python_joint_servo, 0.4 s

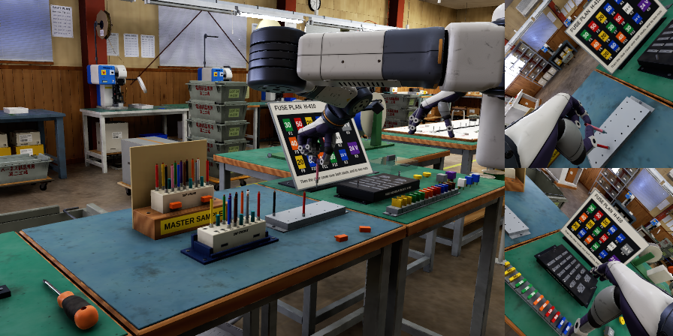R joints 10 138 -50 129 -36 3 155, 356 -471 209, 0 0 -100, 100 0 0, 96, tips 15 -12 123, 21 106 124, 4 106 125, -13 107 122, -28 104 102. L joints 89 20 -101 111 -138 69 -103, 516 -44 148, 11 2 -99, -90 43 -9, 0, tips 18 -37 106, 19 -53 107, 7 -44 64, -10 -41 57, -21 -40 52. Torso joints 700. Base. Camera -24 963 372, 58 -79 -20, -80 -59 2
right.servo_j([0.174, 2.417, -0.874, 2.260, -0.636, 0.051, 2.708])
right.gripper.move(0.096)
right.move_thumb(0.015, -0.012, 0.123)
right.move_index(0.021, 0.106, 0.124)
right.move_middle(0.004, 0.106, 0.125)
right.move_ring(-0.013, 0.107, 0.122)
right.move_little(-0.028, 0.104, 0.102)
left.servo_j([1.562, 0.353, -1.770, 1.945, -2.404, 1.209, -1.792])
left.gripper.move(0.000)
left.move_thumb(0.018, -0.037, 0.106)
left.move_index(0.019, -0.053, 0.107)
left.move_middle(0.007, -0.044, 0.064)
left.move_ring(-0.010, -0.041, 0.057)
left.move_little(-0.021, -0.040, 0.052)
torso.move(0.700)
base.move(0.000, 0.000, 0.000)

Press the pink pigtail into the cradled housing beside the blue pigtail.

right.servo_j([0.171, 2.418, -0.873, 2.261, -0.635, 0.049, 2.709])
left.servo_j([1.622, 0.670, -1.785, 2.063, -2.335, 1.078, -1.965])
left.move_thumb(0.020, -0.051, 0.098)
left.move_index(0.022, -0.040, 0.099)
left.move_middle(0.007, -0.045, 0.063)
left.move_ring(-0.010, -0.043, 0.056)
left.move_little(-0.021, -0.041, 0.052)
